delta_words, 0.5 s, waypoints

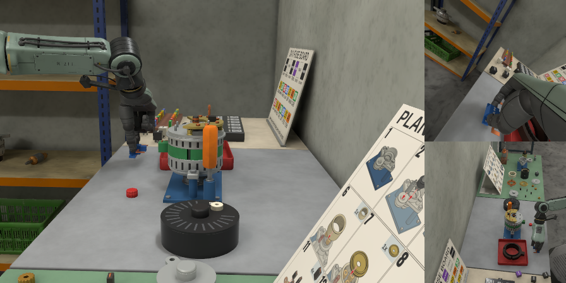R -200 270 1028, 0 100 1, 9 -1 100, 6, tips 20 37 148, 23 73 150, 8 52 78, -13 50 70. Base. Camera 323, 0 25 97, 100 -2 0

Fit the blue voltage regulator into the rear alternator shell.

R right 46 up 78 near 64 tipaway 0 close 6t503522492i503477491m500501499r500502498 B500500500
